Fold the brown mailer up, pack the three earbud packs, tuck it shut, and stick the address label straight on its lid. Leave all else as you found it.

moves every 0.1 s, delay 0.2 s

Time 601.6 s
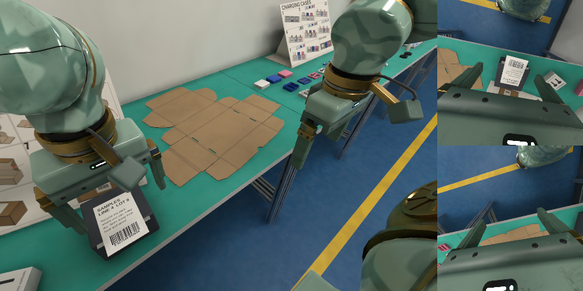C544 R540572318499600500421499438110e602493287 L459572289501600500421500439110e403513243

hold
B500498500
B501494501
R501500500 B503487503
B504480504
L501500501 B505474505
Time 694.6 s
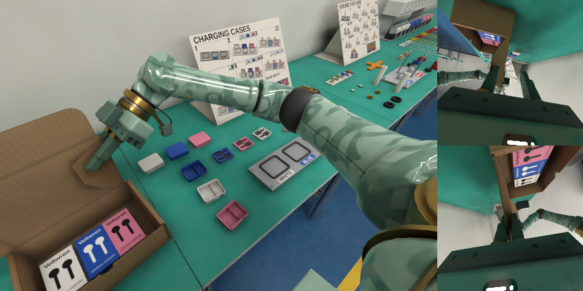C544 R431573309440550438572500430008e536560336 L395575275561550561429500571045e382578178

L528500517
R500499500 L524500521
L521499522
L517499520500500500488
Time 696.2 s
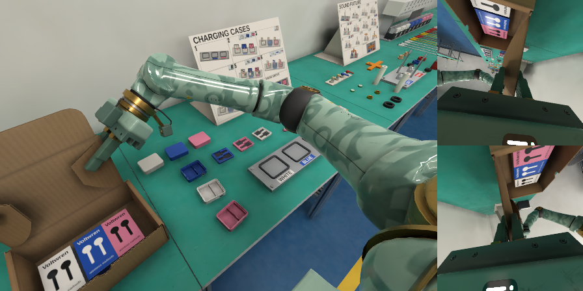C544 R431573309439550438571500430008e536560336 L407570283562550561430500571022e381576186

L482480483
L494492494500500500500
hold
hold
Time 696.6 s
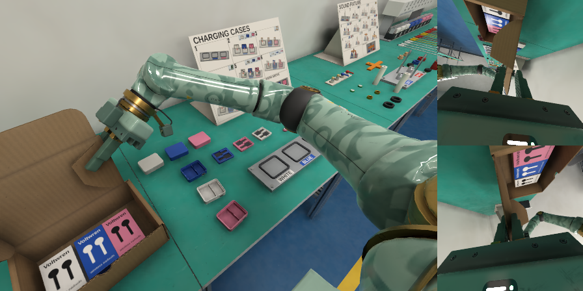C544 R431574309439550438571500430008e536560336 L397561274561550561430500571022e378571181

L501500499
hold
hold
R501498499
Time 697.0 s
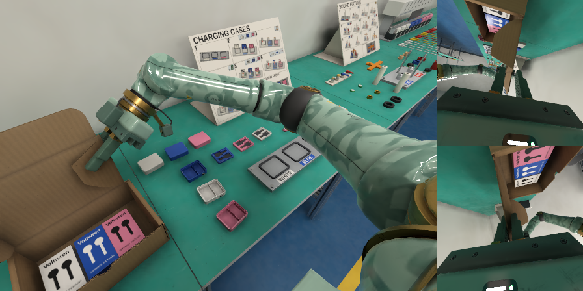C544 R431574309439550438571500430008e536560336 L397561274561550561430500571022e378571180

hold
hold
hold
R504500495505500505500 L498496501490487500478
R508502491510500510500 L498493503479474501500
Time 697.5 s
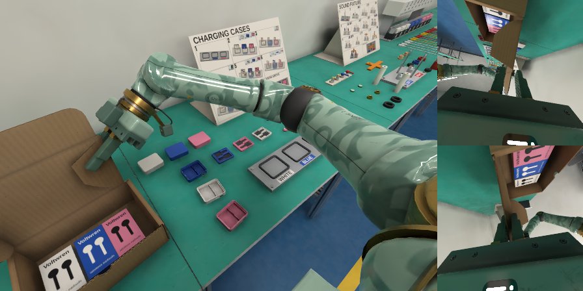C544 R431573309439550439571500429008e537560336 L397561274561550561430500571022e378571180

R512504488514500513500e524508499 L506487504475468501500
R513506486516499515500e526509498 L516483506474467500500
R513509486517499516500 L532484507474467500500
R514511485517499516500 L547488509474468500500
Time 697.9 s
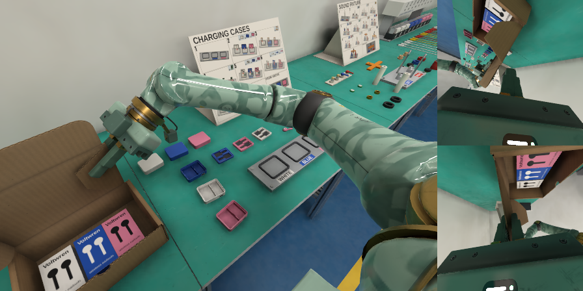C544 R434574305431549447569522431008e543562336 L398557276539569561409516539000e375561180

R513513486517499516500 L557494509475468500500
R512514487517499515500 L562500509475468500500
R510513489515499513500 L562507510474467500500
R508512492512499510500 L560513511474467500500
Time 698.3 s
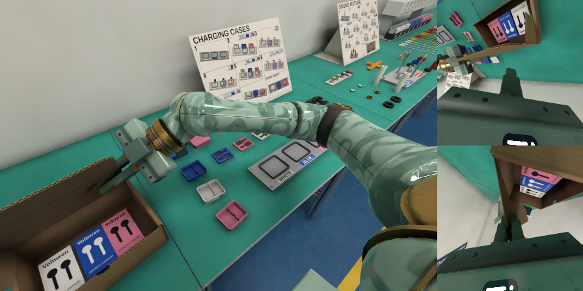C544 R440577300418541459558556441008e555568333 L419554279514589543403521487000e373540199

R505508495506499505500 L557516513474467501500e550455566
R502504497502499501500 L551516513476470500500
R501503498 L535519504486481499500
R501503498501499500500 L521522493
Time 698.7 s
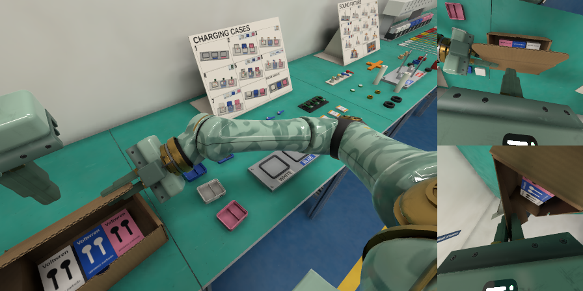C544 R442580297413534464549572450008e561573330 L446560285499600504425502434000e394512233

R502504497502500501500 L512523488
R502504497503500502500 L511522489
R502504497503500503500 L514525486
R502504497503500503500 L516527484
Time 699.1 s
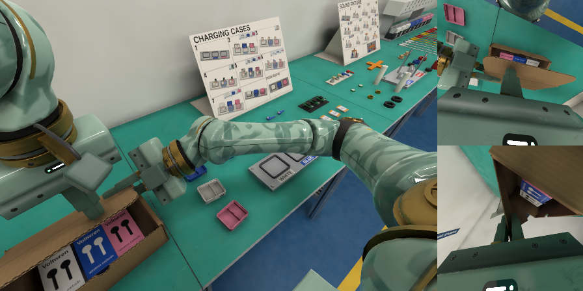C544 R443581296412534465547575454008e563574329 L453570282499600500429499429000e396515238

R501503498503500504500 L512529487e500519507
R501502498503500505500 L506529494e498523506
R501502498502500505500 L500528500499500499500e496524504
R502502498502500505500 L495526504e495523502
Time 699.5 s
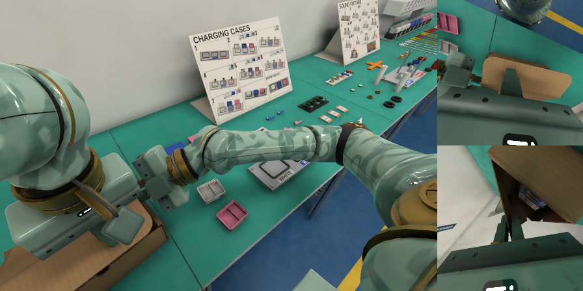C544 R444584295411531468543581460009e565577327 L457581278499600501429500430000e396522240

R502502498502500504500 L492522507
R502501497501500503500 L490517509
R502503497502500503500 L489512511
R503504496502499503500 L490508510
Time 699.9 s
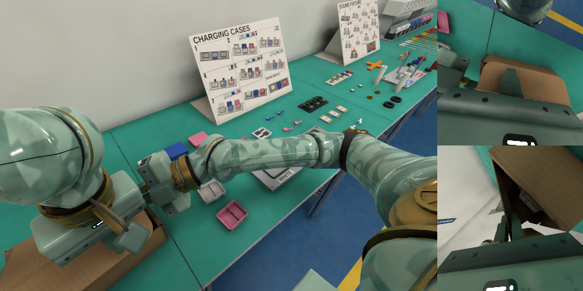C544 R444585295409527469537585464008e566579326 L456589280500600500429500430000e395528241

R503506496504499504500 L495508505
R504508495505499505500 L499509500
R505509494506499506500 L501507499
R504509494505499505500 L501501498
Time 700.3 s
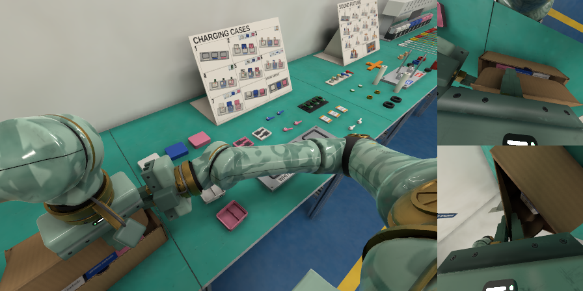C544 R445587295406521472529591470008e568582323 L454594282500600499429500430000e394532241

R504507495503498502500 L500487497
L498474497
L494470497e496481492
L489472499e493485489
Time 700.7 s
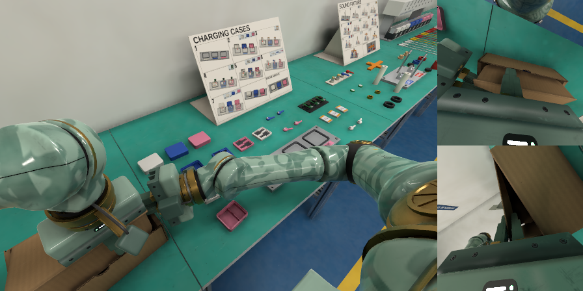C544 R446588294405517473524594475008e570583322 L454590280500600499429499430000e394529240

L480484504
R501503498500500499510 L477497507
R501503499500500499507 L484506505
R503500500 L494507502
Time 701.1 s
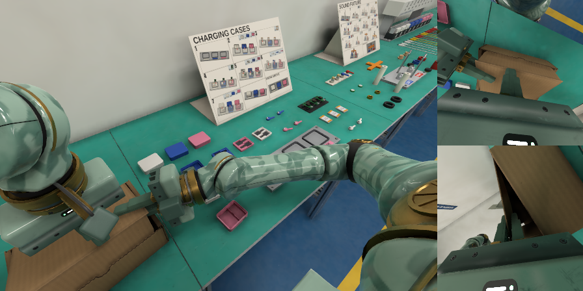C544 R446589294406517472525594475019e570583322 L447583281500600500429500429000e391526236

R517497505 L500504500
R531495509
R533494509
R526494507499500500500
